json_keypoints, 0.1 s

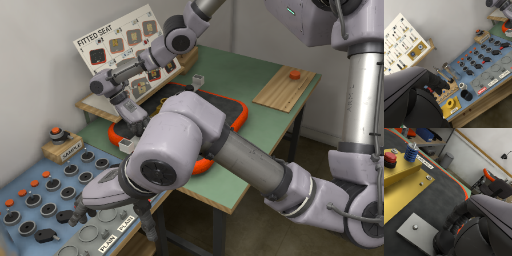R 418 -321 81, 0 0 -100, -74 68 0, 42, tips 15 18 124, 23 75 125, 5 75 125, -11 40 66, -27 37 60. L 475 325 405, 6 6 -100, -74 67 0, 96, tips 15 12 123, 26 -105 124, 5 -106 125, -16 -106 122, -40 -102 103. Base. Camera 427 719 893, -15 -77 -62, -98 21 -3
{"right": {"points": [419.0, -321.2, 200.5, 441.3, -342.4, 80.4, 395.4, -300.2, 80.6], "thumb": [14.6, 17.7, 124.0], "index": [23.0, 74.9, 125.1], "middle": [5.0, 75.2, 125.0], "ring": [-11.3, 40.1, 66.1], "little": [-27.0, 37.5, 59.7]}, "left": {"points": [468.0, 316.8, 524.1, 431.8, 363.4, 404.6, 518.1, 285.8, 404.6], "thumb": [15.1, 12.0, 123.1], "index": [25.9, -105.5, 124.4], "middle": [5.0, -106.2, 125.3], "ring": [-16.1, -106.3, 121.7], "little": [-39.7, -102.1, 103.2]}, "base": [0.0, 0.0, 0.000]}

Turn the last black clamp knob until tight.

{"right": {"points": [418.9, -321.1, 200.6, 438.5, -339.9, 80.5, 398.0, -302.6, 80.7], "thumb": [14.6, 21.0, 124.0], "index": [23.0, 70.9, 125.1], "middle": [5.0, 71.2, 125.0], "ring": [-11.3, 40.1, 66.2], "little": [-27.1, 37.5, 59.7]}, "left": {"points": [467.9, 316.8, 524.1, 431.7, 363.4, 404.6, 518.0, 285.8, 404.6], "thumb": [15.0, 11.9, 123.1], "index": [25.9, -105.4, 124.4], "little": [-39.7, -102.0, 103.2]}, "base": [0.1, 0.0, 0.000]}
